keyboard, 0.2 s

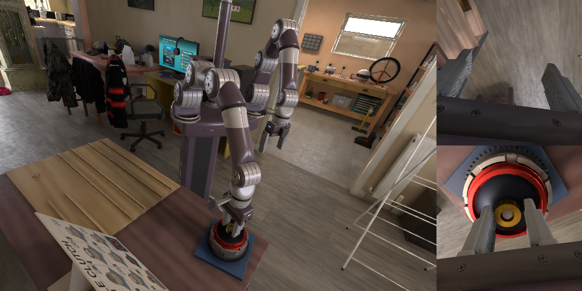R 126 558 428, 0 100 0, -61 0 79, 40. L 299 427 754, 0 100 0, 89 0 46, 94. Base. Camera 665, 8 51 86, 99 -15 0

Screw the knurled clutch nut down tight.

R> x39
